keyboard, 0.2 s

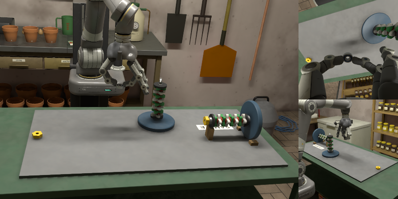R -67 508 1228, 0 100 0, 100 0 -10, 21, tips 0 -25 158, 30 100 174, 0 20 160, -30 105 171. Base. Camera 713, 4 41 91, 100 -9 0

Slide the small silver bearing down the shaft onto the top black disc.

> d31 r32 w12 q1 x15 ring 0 -2 1
